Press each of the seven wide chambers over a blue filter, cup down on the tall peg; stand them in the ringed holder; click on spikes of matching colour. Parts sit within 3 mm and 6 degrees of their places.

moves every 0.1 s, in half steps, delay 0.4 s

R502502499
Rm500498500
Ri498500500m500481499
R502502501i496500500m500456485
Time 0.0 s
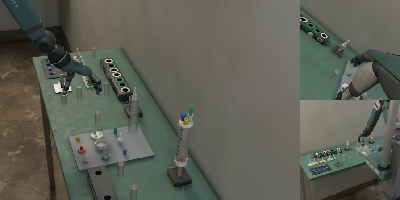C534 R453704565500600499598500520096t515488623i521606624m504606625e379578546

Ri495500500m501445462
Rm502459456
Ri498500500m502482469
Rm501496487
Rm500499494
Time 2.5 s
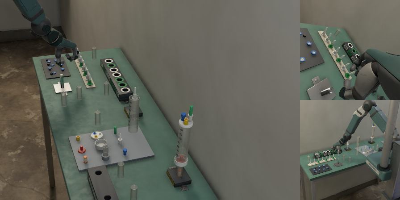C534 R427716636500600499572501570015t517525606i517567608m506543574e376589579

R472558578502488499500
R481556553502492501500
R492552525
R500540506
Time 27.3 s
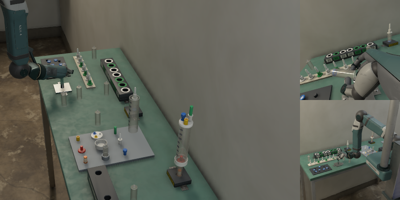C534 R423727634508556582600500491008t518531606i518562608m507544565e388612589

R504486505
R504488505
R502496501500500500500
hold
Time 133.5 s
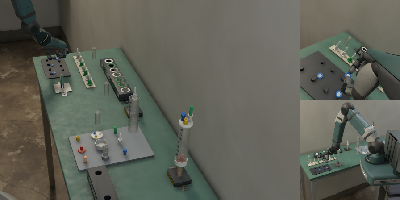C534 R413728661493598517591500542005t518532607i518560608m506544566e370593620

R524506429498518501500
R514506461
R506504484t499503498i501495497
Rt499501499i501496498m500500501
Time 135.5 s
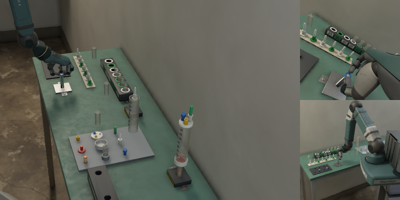C534 R423728629499599517598498518006t518531607i518560609m506544566e379592604

hold
hold
R508490500t500499500i500501500
R518482499
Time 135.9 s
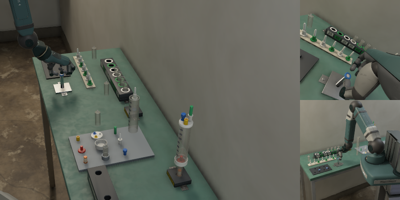C534 R423728629499599517598498518016t517525607i517568608m506544572e379592604

R546482493496500499500
R572490490494500500500
R594498488492498500500
R602502486489496499500
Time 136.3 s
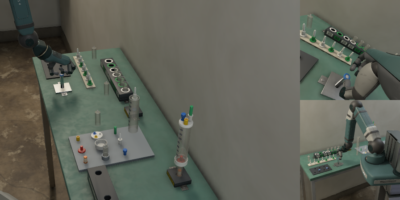C534 R424727629499599516598498518016t517525607i517569608m506544574e378591604

R603504484489494499500
R603504484489494499500
R603508484489494499500
R599510483489494499500
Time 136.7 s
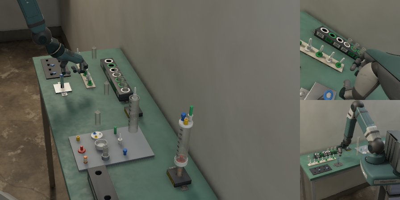C534 R439725626499599511598499519017t517525607i517569608m506544574e380592601

R583510485
R561508489496498499500
R534506495
hold
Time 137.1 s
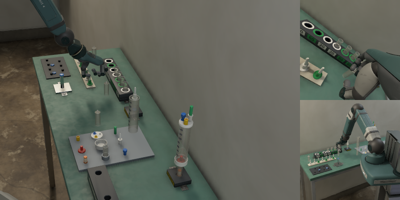C534 R460726623499600503597500523017t517525607i517569608m506544574e386599599

hold
hold
hold
R500516500
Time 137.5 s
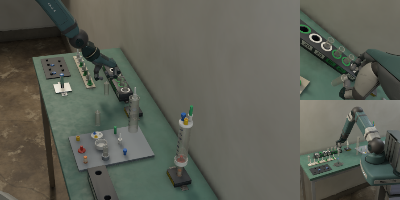C534 R471727621499600500597501524017t517525607i517569608m506544574e391606597

R500530500
R500538500
R500534500
R500522500
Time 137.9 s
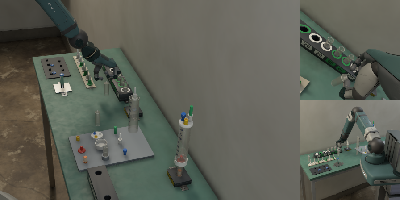C534 R471727621500600500597500524017t517525607i517569608m506544574e391606597

hold
hold
Rt500505500i500495500
hold
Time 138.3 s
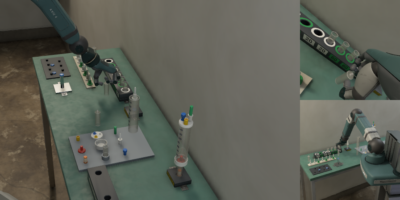C534 R471734621499600500597501524017t517525607i517569608m506544574e393610598

Ri500495500
Ri501495500
Rt501501500i501495500
Rt500499500i500499500
Rt500500499i500499499m500500499
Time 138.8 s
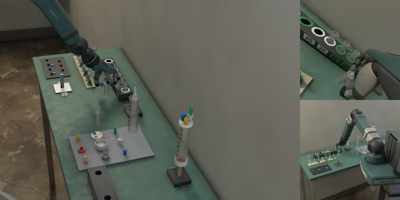C534 R471734621499600500597501524012t517528607i517566608m506544574e393611598

Rt500503498i500497498m500500497
R500500500t500505497i501495497
R500482500t500504498m500500497
R494460502t500505499i501494498m500500497
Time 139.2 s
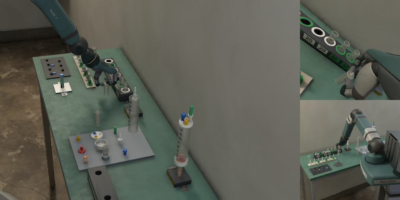C534 R471734621500600500597500524009t517529607i518562608m506544574e393611598

R472434506500498500500m500500497
R446422509500496500500m500500497
R423428513500494500500i501493497m500500497
R405446516500492500500
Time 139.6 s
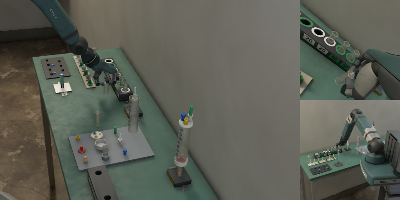C534 R471733621500600500597500524008t517530606i518562608m507544571e393610598

R393464519501490502500m500500497
R387476521499488502500
R385488519499488502500
R387496519501488502500m500501498
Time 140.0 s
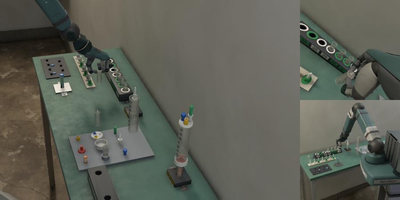C534 R461718623500600500596500527007t517531607i518562608m507544567e384595597

R405504518501490502500
R430510515501492502500
R461510511501494502500
hold
